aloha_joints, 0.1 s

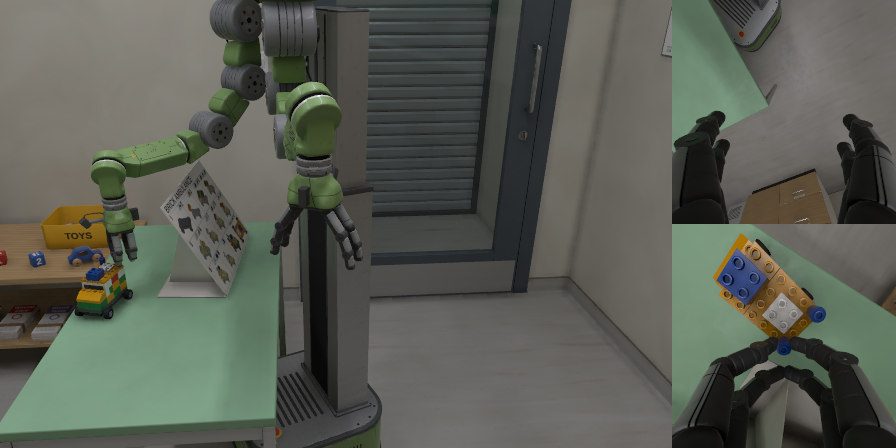R joints -19 -4 37 54 146 107 -113, 473 -60 834, 0 -1 -100, 14 -99 1, 9, tips 19 -12 146, 18 13 146, -18 5 144, -18 -5 144. L joints 75 -27 83 62 73 -163 -50, 178 556 1066, 0 0 -100, -65 76 0, 126, tips 18 74 147, 18 -74 147, -18 -74 147, -18 74 147. Torso joints 835. Base. Camera 533 1385 1507, -39 -83 -40, -90 43 0
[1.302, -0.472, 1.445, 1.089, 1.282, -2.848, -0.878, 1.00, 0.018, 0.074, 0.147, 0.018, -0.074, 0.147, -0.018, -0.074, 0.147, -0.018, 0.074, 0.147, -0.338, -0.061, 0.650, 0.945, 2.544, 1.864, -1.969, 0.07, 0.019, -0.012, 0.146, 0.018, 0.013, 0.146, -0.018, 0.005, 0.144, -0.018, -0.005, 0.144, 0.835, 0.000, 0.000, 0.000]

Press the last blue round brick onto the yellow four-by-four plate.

[1.301, -0.472, 1.446, 1.087, 1.282, -2.849, -0.876, 1.00, 0.018, 0.074, 0.147, 0.018, -0.074, 0.147, -0.018, -0.074, 0.147, -0.018, 0.074, 0.147, -0.341, -0.057, 0.638, 0.937, 2.547, 1.853, -1.961, 0.00, 0.019, 0.004, 0.139, 0.016, -0.010, 0.135, -0.018, -0.009, 0.137, -0.018, 0.009, 0.137, 0.834, 0.000, 0.000, 0.000]
